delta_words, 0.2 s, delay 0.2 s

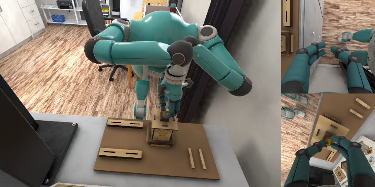R 114 416 360, -1 100 -3, 40 -2 -91, 12, tips 0 -14 145, 12 15 146, -12 15 146. L 131 470 594, -38 93 -2, 4 3 100, 12, tips 0 15 146, 12 -14 147, -12 -14 147. Camera 600, 3 68 74, 100 -4 0

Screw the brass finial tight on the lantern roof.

R right 2 down 1 cw 45 close 12t500511495i500492497m500491497 L right 0 open 1t500500500i500499500m500501500
